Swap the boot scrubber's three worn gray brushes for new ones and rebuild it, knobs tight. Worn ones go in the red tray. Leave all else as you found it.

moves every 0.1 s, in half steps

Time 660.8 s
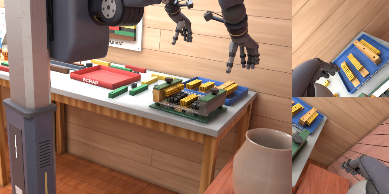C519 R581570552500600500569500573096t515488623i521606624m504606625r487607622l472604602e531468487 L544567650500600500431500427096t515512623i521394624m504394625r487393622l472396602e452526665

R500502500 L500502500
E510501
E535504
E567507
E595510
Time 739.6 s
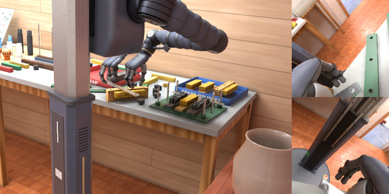C519 R497611628500600500423500436037t515521624i524573625m506573625r490541563l479539557e569556595 L463618664500600500577500563038t515480624i524427625m506427626r490459562l478460556e420546711

R587452504500492500500t500499500r500500502l500500502e545454470 L537442497500496500500r500500502
R609474504500490500500r500500502l500500502e544460461 L569442495500494500500
R619488504500490500500e539468454 L598460494500492500500r500500502l500500502
R620492506500492500500r500499501e532470459 L615480492500490500500r500500502
R617494505499490498500r500499501 L620488491500488500500r500500502
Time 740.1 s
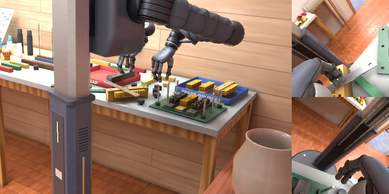C519 R524605629500600501428500430038t515521624i524573625m506573625r490541565l478539559e580546584 L483607662500600500573500568038t515480624i524427625m506427626r490459564l478460558e437544712

R616494504499490498500 L620488491500488500500l501500501
R616494504499490498500 L618488492499490498500e600498480
R617492505499490498500r500500501 L620488491501490497500e599494474
R617492505500490500500 L620490491502490499500l500501501e599494467
R617494505500490500500 L619488494500490500500
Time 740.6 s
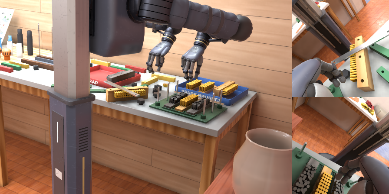C519 R560602630499600500436500423038t515521624i524573625m506573625r490540566l478539559e585540577 L520603659499600500565501576038t515480624i524427625m506427626r490459566l479461559e465544705

R616494504501490497500e507462503 L619488494501490497500
R612498504501490497500e503462508 L615492492501490497500
R595520505501492497500e495490518 L602516494501490497500
R570552503499494498500e488516525 L582542496502492499500
R538574503 L545570499502496499500
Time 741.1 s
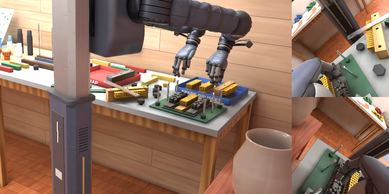C519 R585608630500600500442500419038t515521624i524573625m506573625r490540566l478539559e584537580 L547607657499600500558501581038t515480624i524427625m506427626r490459566l478461560e489545689

R511586502 L513586501
R497586502 L498590504
R494580502 L498582501
R497562499 L497566499
R500544500 L500546500
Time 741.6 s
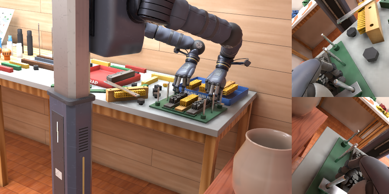C519 R586628630500600500442500419038t515521624i524573625m506573625r490540566l478539559e579548585 L547628657500600500558500581038t515480624i524427625m506427626r490459566l478461560e492555680

R500522500 L500522500
L499508498
L498502501
hold
Rt500503500i500497500m500496500 Lt500496500i500504500m500505499
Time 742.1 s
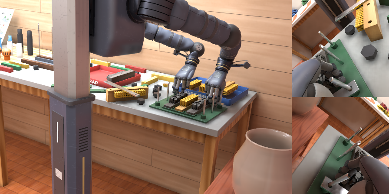C519 R586629630500600500442500419038t515521624i524573625m506573625r490540566l478539559e578550585 L547629657500600500558500581038t515480624i524427625m506427626r490459566l478461560e492557679

R502504499t500511500i500490500m500488500 Lt500488500i500511500m500513499
Ri500490500m500488500 L501504502i500511500m500512500
R500504500t500510500i500490500m500495500 Lt500499500i499500500m500501500
Rt500500501i500496500 Lt501494498i499502499m500502499r500500499l501500499
Rt500501499i500501500m500497499 Lt502486496i499505498m499505497r500500497l501500497
